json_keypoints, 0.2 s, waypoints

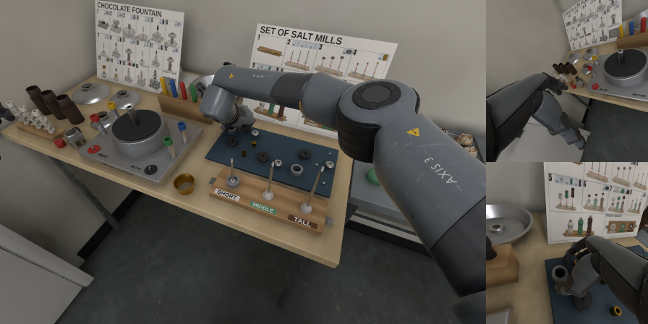R 719 29 894, 32 24 -92, 53 -85 -4, 28, tips 17 16 124, 26 77 125, 6 44 75, -13 40 67. L 443 453 1107, 1 1 -100, -88 -47 -1, 96, tips 17 13 122, 29 -106 123, 6 -107 125, -18 -107 121. Base. Head 0 49. Camera 128 1 1391, 66 0 -75, 0 -100 0
{"right": {"points": [681.0, 0.1, 1004.1, 706.4, 49.8, 895.2, 731.9, 9.0, 893.1], "thumb": [17.3, 15.7, 123.6], "index": [26.3, 77.0, 125.0], "middle": [5.6, 43.5, 74.8], "ring": [-13.1, 40.0, 66.6]}, "left": {"points": [442.2, 451.2, 1227.4, 392.1, 425.0, 1106.7, 494.2, 480.1, 1108.1], "thumb": [16.9, 12.6, 122.0], "index": [29.1, -106.0, 123.5], "middle": [5.6, -106.9, 124.6], "ring": [-18.0, -107.0, 121.0]}, "base": [0.0, 0.0, 0.000], "head": [0.000, 0.851]}

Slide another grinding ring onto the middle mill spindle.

{"right": {"points": [683.6, 5.0, 994.0, 709.8, 54.2, 884.9, 734.9, 12.9, 883.1], "thumb": [17.3, 15.8, 123.6], "index": [26.6, 77.1, 125.0], "middle": [5.6, 43.6, 74.2], "ring": [-13.3, 39.9, 66.1]}, "left": {"points": [442.6, 450.9, 1227.6, 392.0, 425.1, 1106.9, 494.3, 479.9, 1108.2]}}
